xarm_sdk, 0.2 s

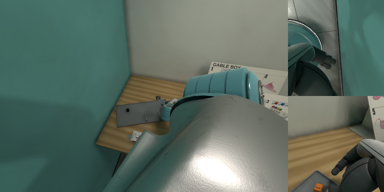R 222 -578 57, 56 -32 -76, -50 -87 0, 14, tips 15 26 124, 15 68 126, 6 43 74. L 220 240 -21, 80 -56 -24, 21 -11 97, 96, tips 15 12 123, 21 -106 124, 4 -106 125. Base. Head -58 48. Camera 77 -67 696, 36 -57 -74, -85 -53 0
right.set_servo_cartesian([222.1, -578.3, 57.1, 179.9, -40.1, -29.7])
right.set_gripper_position(128)
right.move_thumb(15.3, 26.1, 124.5)
right.move_index(15.1, 67.9, 125.6)
right.move_middle(6.2, 43.2, 74.2)
left.set_servo_cartesian([220.3, 240.5, -21.4, 103.7, 1.4, 55.4])
left.set_gripper_position(850)
left.move_thumb(15.2, 11.9, 123.1)
left.move_index(21.2, -105.6, 124.3)
left.move_middle(4.1, -106.2, 125.3)
base.move(0.0, 0.0, 0.0)
head.move(-58.0, 47.9)

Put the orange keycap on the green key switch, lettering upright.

right.set_servo_cartesian([224.4, -580.0, 55.6, 179.9, -40.1, -29.7])
right.set_gripper_position(132)
right.move_thumb(15.4, 25.9, 124.5)
right.move_index(15.0, 67.4, 125.5)
right.move_middle(6.1, 43.2, 74.1)
head.move(-57.8, 47.9)
